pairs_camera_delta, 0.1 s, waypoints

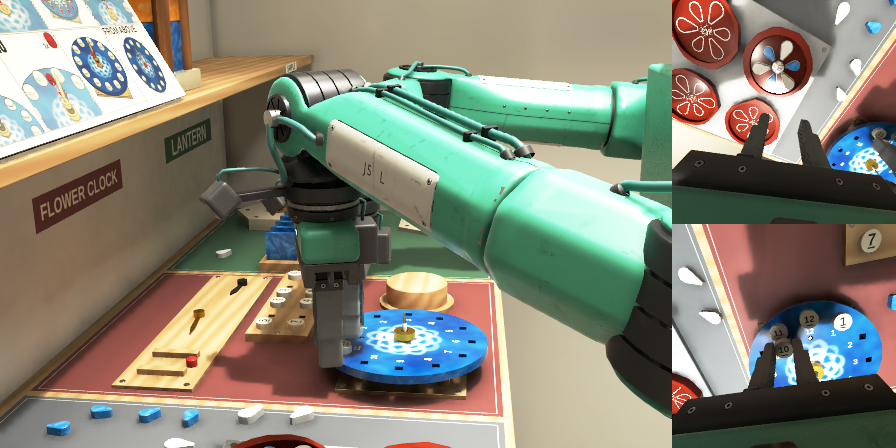R 20 115 948, 3 96 27, 16 -27 95, 21. L -7 108 736, 3 96 26, -11 -26 96, 36. Base. Camera 435, -3 -96 -26

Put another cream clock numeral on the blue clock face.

R: position x=+7 y=+7 z=-19 rotation rx=-0.2 ry=+0.0 rz=+0.0 grip=-21 | L: position x=+0 y=+0 z=+1 rotation rx=+0.1 ry=-0.2 rz=-0.1 | base forward=+0 left=+0 turn_left=+0.0
